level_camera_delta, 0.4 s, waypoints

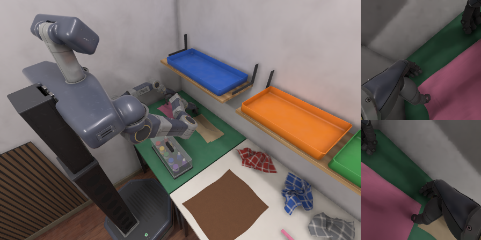R 13 899 986, 2 100 1, 74 -2 67, 66, tips 15 6 124, 21 87 125, 4 87 125, -13 87 121, -28 90 109. L -121 899 1147, 1 100 0, -83 1 -56, 65, tips 15 -7 124, 21 -86 126, 3 -87 126, -12 -88 122, -28 -90 109. Base. Camera 915, -4 69 72, 100 6 0

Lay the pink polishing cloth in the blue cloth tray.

R500505500500500500501t500500500i500500500m500500500r500500500l500500500 L500505500500500500501t500500501i500500500m500500500r500500500l500499500
